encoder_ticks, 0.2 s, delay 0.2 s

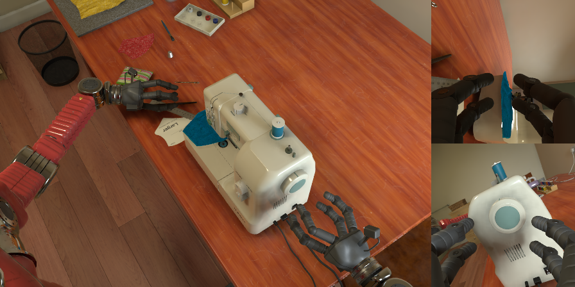R joints 57 17 -66 56 -28 59 -166, 592 71 225, -4 100 0, 91 4 -42, 72, tips 18 -44 146, 18 44 146, -18 44 146, -18 -45 146. L joints 10 42 25 48 -63 70 -111, 516 612 106, 87 -46 -17, 5 -26 96, 24, tips 18 20 146, 18 -20 146, -18 -20 147, -18 20 147. Torso joints 466. Camera 255 -187 1098, 24 49 -84, 86 -51 -6
2701,2246,1300,2680,1724,2720,157,72,18,-44,146,18,44,146,-18,44,146,-18,-45,146,2166,2527,2328,2592,1334,2846,790,24,18,20,146,18,-20,146,-18,-20,147,-18,20,147,466

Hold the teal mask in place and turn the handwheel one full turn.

done
